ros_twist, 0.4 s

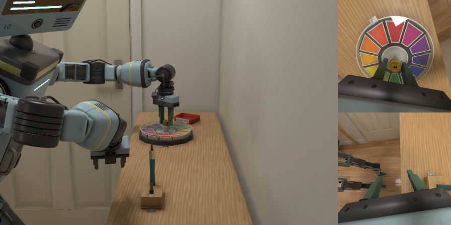R 377 -88 99, -11 63 -77, 98 19 1, 68. L 540 484 68, 0 1 -100, -73 68 0, 38. Base. Camera 574 -1438 621, -1 97 -26, 100 1 0

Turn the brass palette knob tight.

right_twist: {linear: {x: 0.000, y: 0.000, z: 0.000}, angular: {x: 0.00, y: 0.00, z: 0.00}}
right_gripper: {position: 0.068}
left_twist: {linear: {x: 0.001, y: -0.001, z: 0.000}, angular: {x: 0.00, y: 0.00, z: 2.15}}
left_gripper: {position: 0.038}
cmd_vel: {linear: {x: 0.000, y: 0.000}, angular: {z: 0.000}}
